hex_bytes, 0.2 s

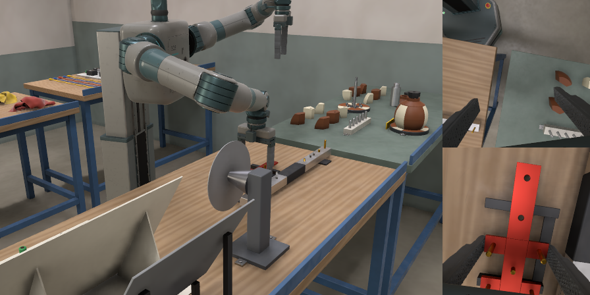R 119 624 1501, 0 100 0, 80 0 -60, 104. L 258 279 2002, 0 100 0, 31 0 95, 128. Base. Camera 648, 0 33 94, 100 1 0

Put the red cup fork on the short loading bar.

8028077F97FE7FF80C44D800800800800800800000800800800
